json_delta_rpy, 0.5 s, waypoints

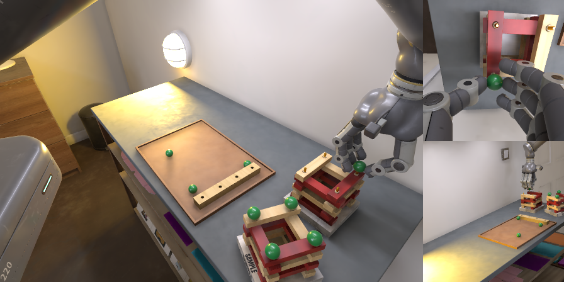R 747 128 158, -4 9 -100, -43 90 10, 20, tips 0 -21 175, 30 16 177, 0 23 179, -30 16 177. Base. Camera 366 -195 531, 12 79 -60, 98 -20 -6

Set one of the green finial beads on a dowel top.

{"arm": {"position": {"x": -0.3, "y": -0.5, "z": -9.1}, "rotation": {"roll": 0.0, "pitch": -0.1, "yaw": 0.0}, "grip": 0.04, "thumb": {"thumb_x": 0.0, "thumb_y": 5.1, "thumb_z": -2.2}, "index": {"index_x": 0.0, "index_y": -0.1, "index_z": 0.1}, "middle": {"middle_x": 0.0, "middle_y": -8.4, "middle_z": -2.5}, "ring": {"ring_x": 0.0, "ring_y": -0.1, "ring_z": -0.6}}}
